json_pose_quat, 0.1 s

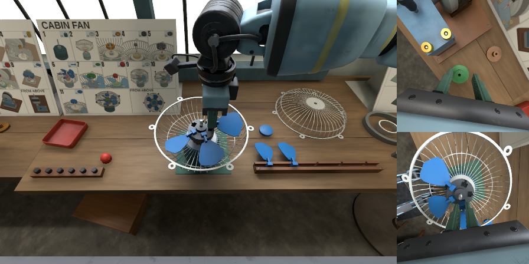R 494 -33 935, 0 0 -100, 100 -2 0, 13. L 487 686 842, 18 17 -97, 69 -72 0, 44. Base. Head 0 52. Camera 204 0 1260, 62 0 -79, 0 -100 0
{"right": {"position": [0.494, -0.033, 0.935], "rotation": [0.000, 0.714, 0.700, -0.002], "gripper": 0.013}, "left": {"position": [0.487, 0.686, 0.842], "rotation": [0.045, -0.921, -0.370, -0.114], "gripper": 0.044}, "base": [0.000, 0.000, 0.000], "head": [0.000, 0.908]}

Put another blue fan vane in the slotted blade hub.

{"right": {"position": [0.494, -0.034, 0.933], "rotation": [-0.001, 0.716, 0.698, -0.001], "gripper": 0.000}}
